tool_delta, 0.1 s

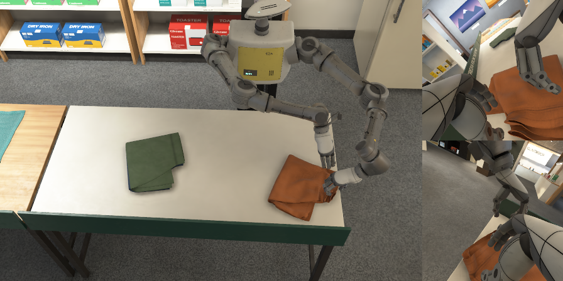R 462 1581 1090, 21 98 0, 1 0 -100, 44, tips 14 21 134, 25 80 136, 7 81 136, -11 81 131. L 460 1583 941, -10 99 -1, 99 10 9, 40, tips 14 -23 134, 25 -79 136, 6 -79 136, -11 -79 131. Base. Camera 1693, -3 79 61, 100 4 0

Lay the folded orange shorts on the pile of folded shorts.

R499498493501499500499t500500500i500501500m500500500r500500500 L501498494500500500499t500501500i500500500m500499499r500500500 B500500500
